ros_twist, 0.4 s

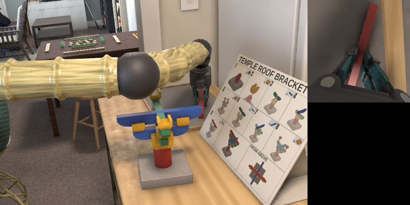R 912 36 35, 13 29 -95, 92 -40 0, 19. Camera 401 -1163 560, 23 90 -38, 96 -28 -7

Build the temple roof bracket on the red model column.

twist: {linear: {x: -0.002, y: -0.003, z: 0.034}, angular: {x: 0.00, y: 0.01, z: 0.01}}
gripper: {position: 0.012}
